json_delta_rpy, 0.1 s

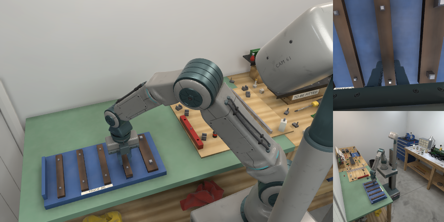R 449 349 51, 0 0 -100, -7 -100 0, 23. Camera -251 472 846, 72 -30 -63, -40 -92 -1

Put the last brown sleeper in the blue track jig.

{"arm": {"position": {"x": 0.3, "y": 0.0, "z": -3.5}, "grip": 0.00}}
